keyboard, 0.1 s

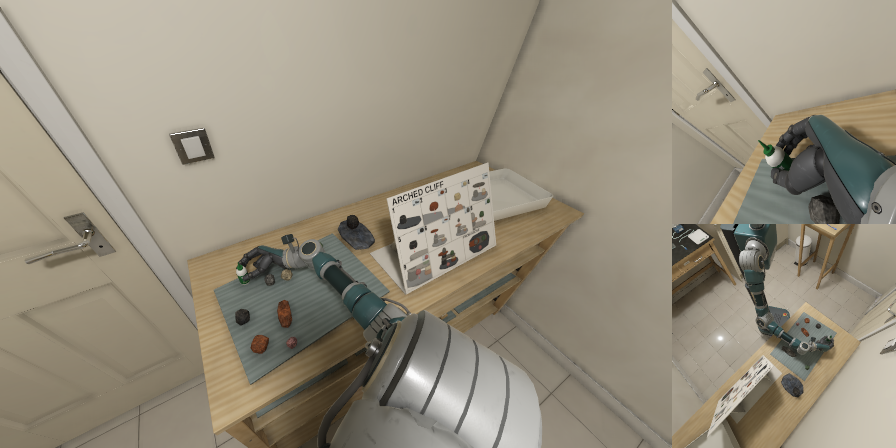R -279 621 483, -77 38 -51, -55 0 83, 25, tips 15 25 124, 24 65 125, 7 65 125, -10 40 61, -21 40 55. Base. Head -57 41. Camera 671, 0 66 75, 100 0 0

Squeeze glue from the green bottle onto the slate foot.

> r9 w1 l1 x15 ring 0 1 -1
